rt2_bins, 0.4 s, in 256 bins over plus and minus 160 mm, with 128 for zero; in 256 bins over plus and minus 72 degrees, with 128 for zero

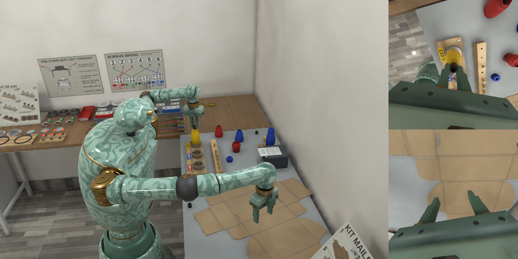R 682 -117 110, 0 0 -100, 68 73 0, 66. L 281 503 153, 0 0 -100, 98 -18 0, 17. Base. Camera 658 -1069 1045, -20 84 -49, 98 20 -6

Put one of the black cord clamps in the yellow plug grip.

0 128 128 128 128 128 128 102 128 128 120 128 128 128 255 128 128 128
